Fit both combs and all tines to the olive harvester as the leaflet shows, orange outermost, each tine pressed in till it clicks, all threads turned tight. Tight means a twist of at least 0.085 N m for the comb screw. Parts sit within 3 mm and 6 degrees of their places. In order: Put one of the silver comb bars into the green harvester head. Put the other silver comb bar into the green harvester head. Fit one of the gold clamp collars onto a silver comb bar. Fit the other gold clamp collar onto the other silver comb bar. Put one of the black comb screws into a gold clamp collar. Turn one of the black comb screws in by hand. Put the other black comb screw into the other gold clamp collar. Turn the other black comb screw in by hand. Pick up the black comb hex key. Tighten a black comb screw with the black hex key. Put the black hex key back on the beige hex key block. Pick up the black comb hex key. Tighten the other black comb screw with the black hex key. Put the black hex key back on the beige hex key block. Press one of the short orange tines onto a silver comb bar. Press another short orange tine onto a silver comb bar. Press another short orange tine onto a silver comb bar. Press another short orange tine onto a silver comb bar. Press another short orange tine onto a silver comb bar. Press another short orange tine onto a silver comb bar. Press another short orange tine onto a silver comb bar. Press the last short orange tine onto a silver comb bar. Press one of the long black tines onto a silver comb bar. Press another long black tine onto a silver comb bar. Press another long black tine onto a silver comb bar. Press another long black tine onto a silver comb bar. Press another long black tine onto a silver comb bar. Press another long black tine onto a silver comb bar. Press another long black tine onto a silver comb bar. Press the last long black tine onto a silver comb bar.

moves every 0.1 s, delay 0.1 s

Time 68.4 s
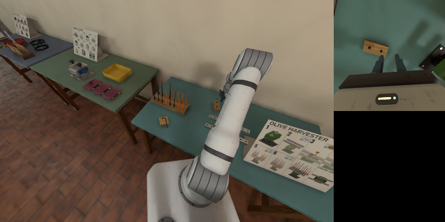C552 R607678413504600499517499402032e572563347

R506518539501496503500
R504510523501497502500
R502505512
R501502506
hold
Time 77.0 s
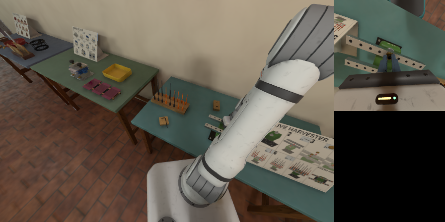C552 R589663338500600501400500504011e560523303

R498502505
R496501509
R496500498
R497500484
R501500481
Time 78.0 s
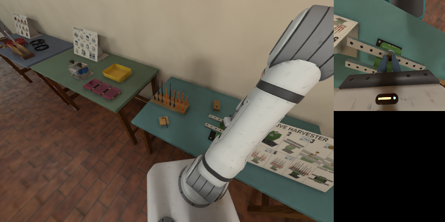C552 R589664340500600500400500504012e561524305

R494500491
R496499479500500500500
R501500480
R505500491
R506500509
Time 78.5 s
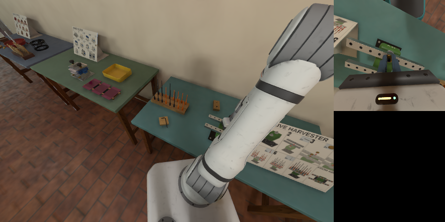C552 R589664336500600500400500504011e561523302

R504500521
R499499521
R495500509
R494500491
R497500479
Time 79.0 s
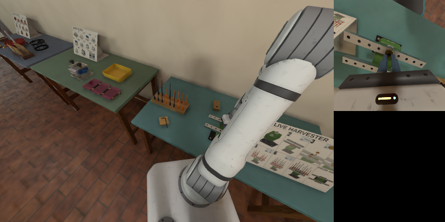C552 R588664341500600500400500504012e560524304

R501500478
R505499490
R506499510
R503500521
R499500520
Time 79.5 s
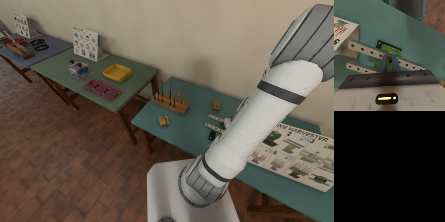C552 R589663338500600500400500504013e561523304

R495500509
R494500491
R496500479
R501500479
R505500491
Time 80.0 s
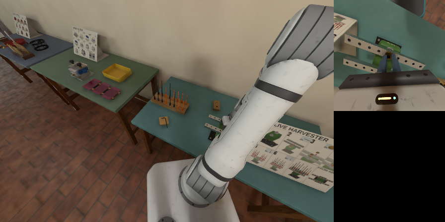C552 R588664337501600501400501504013e560523302

R506500509
R503500521
R499500521
R495500509
R494500490
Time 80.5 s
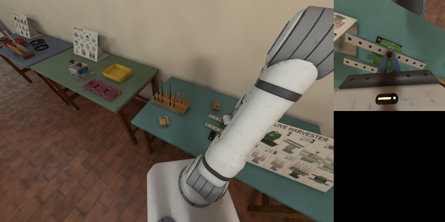C552 R589664341500600500400500504011e560524305

R496499479
R501500479
R505500491
R506500509
R504500521
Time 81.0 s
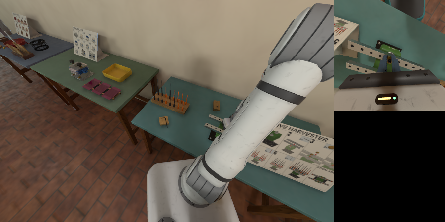C552 R589664336500600500400500504013e561523303

R499500520
R495500509
R494500491
R496499479
R501500478
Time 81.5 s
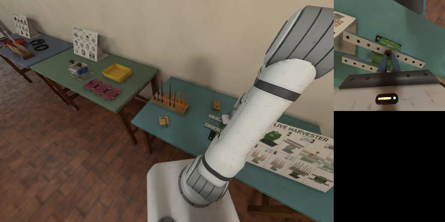C552 R588664339501600500400501504013e560523303

R505500490
R506500509
R504500520
R501499515
R499500501
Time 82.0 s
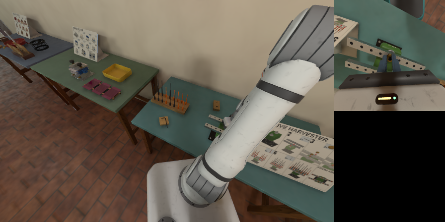C552 R589664339500600500400500503013e561524305

R498500493
R499500495
hold
hold
hold
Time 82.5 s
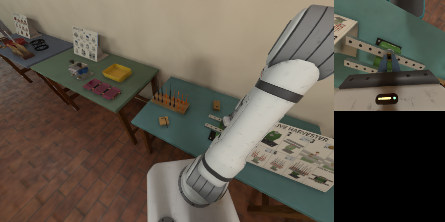C552 R589664338500600500400500504011e560523304

R498499506
R496500509
R496500498
R497500484
R501500482
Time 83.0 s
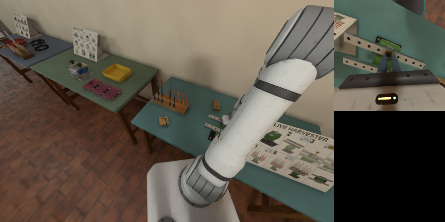C552 R588664338501600500400501504013e560523303

R505500491
R506500509
R503500521
R499500520
R495500509
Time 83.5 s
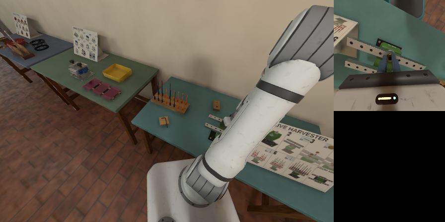C552 R589664340499600499400499503012e561524305

R494500491
R496499479
R501500478
R505499489
R506500508
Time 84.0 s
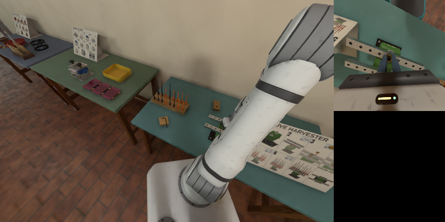C552 R589664336500600501400500504011e561523302

R504500520
R502500515
R499500501
R499500495
hold
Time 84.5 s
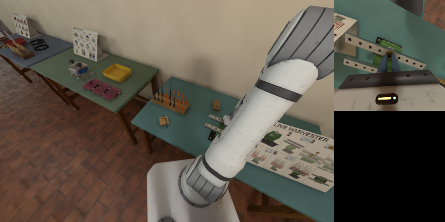C552 R589664338500600500400500504011e560523304

R500500500
R500500500
hold
hold
hold
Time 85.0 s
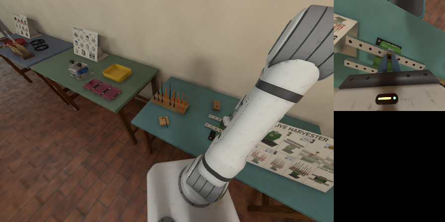C552 R589664338500600500400500504011e560523304

R500486503500498500520
R502475509500494500500
R506477529500483500500
R510491550500471500500
R513505565499464500500
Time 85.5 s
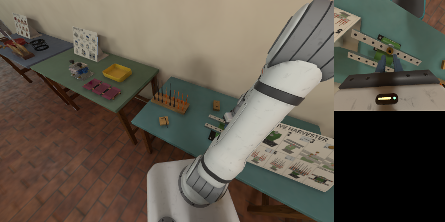C552 R590656346500600501401500488029e558523305

R513512566499462500500
R512515565500461500500
R513516566501461500500
R513517567501461500500
R513517566500461500500
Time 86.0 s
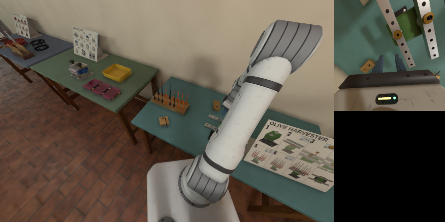C552 R596662378500600500429500430031e565537326

R513517566500461500500
R513520564500462500500
R512528558501466499500
R510536548501472499500
R506535530501483500500
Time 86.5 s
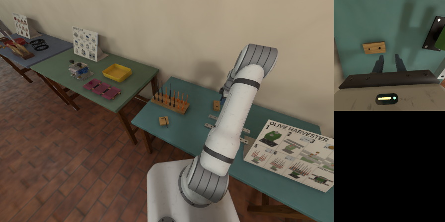C552 R602673409500600499485499401031e570560346

R503528513501492500500
R501517503
R500509501501499500500
R501504501
R501502500500500500500
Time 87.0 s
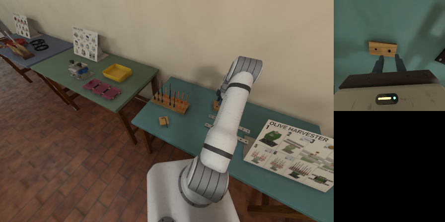C552 R604684415500600500497500400031e572567350

hold
hold
hold
R500499500
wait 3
R500509499
R501518499
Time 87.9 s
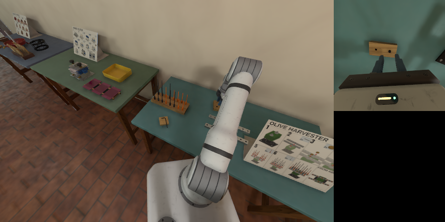C552 R604684415500600500496500400031e572568350

R501523499
R501521500
R500516499
R500512499
R500507500
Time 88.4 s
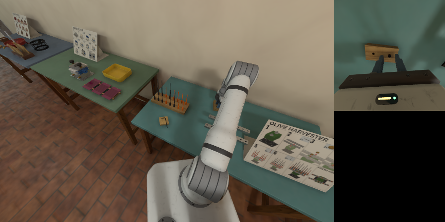C552 R604694415500600500496500400031e573574352

R500505500
R500503500
hold
hold
R500501500500500500468
hold
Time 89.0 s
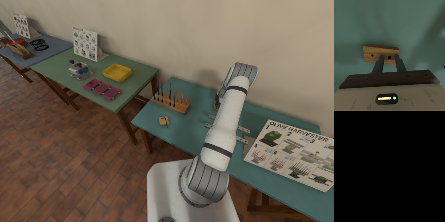C552 R604695415500600500496500400031e574575353

hold
hold
hold
hold
R500494499
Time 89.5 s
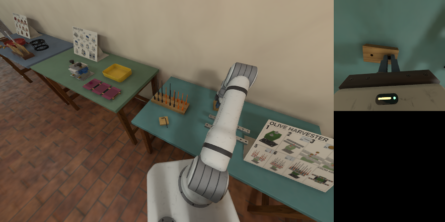C552 R604695415500600500496500400009e573575353

R500480499
R499463492
R498451479
R497452463
R496459449
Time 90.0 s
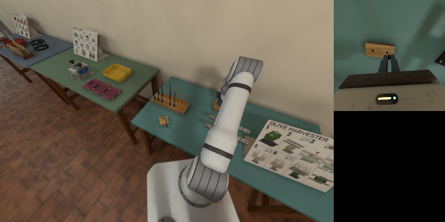C552 R604681410500600501496501400008e571559344

R495466441
R494469438
R495470438
R494470438
R495470438
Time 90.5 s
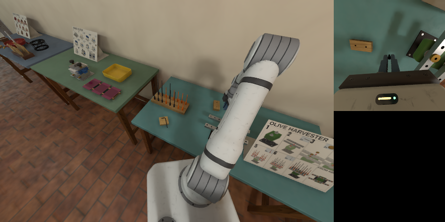C552 R601664381500600501496501400008e567536323

R495471439
R495480449
R497495466
R499506483
R500508492
